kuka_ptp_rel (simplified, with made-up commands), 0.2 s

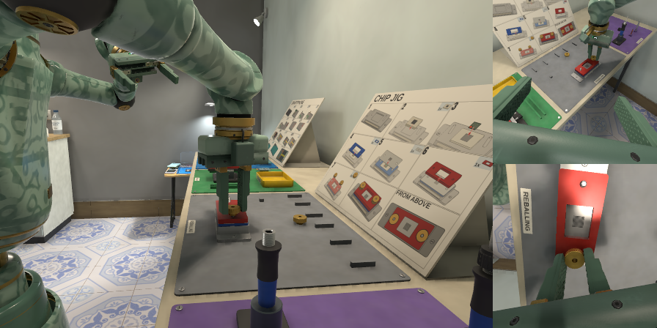R joints 110 67 -109 111 -119 93 -75, 468 -343 54, 0 0 -100, 100 1 0, 24. L joints 86 37 -54 142 88 -80 -133, 399 -8 280, 38 -78 -50, -93 -31 -21, 110. Torso joints 238. Camera 266 -801 220, 44 88 -18, 90 -44 2

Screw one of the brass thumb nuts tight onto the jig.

R: PTP_REL {A1 -2.52, A2 0.35, A3 3.12, A4 0.12, A5 -1.38, A6 1.49, A7 24.03}
R: GRIP(18.4)
